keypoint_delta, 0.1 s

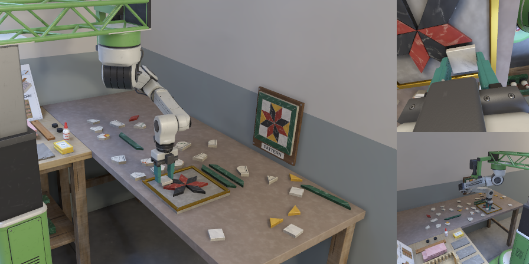R -95 852 1510, 0 100 0, -80 0 -59, 48. Base. Camera 897, 2 40 92, 100 -5 0

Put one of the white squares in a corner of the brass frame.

R501503499492501494508501506 B500500500
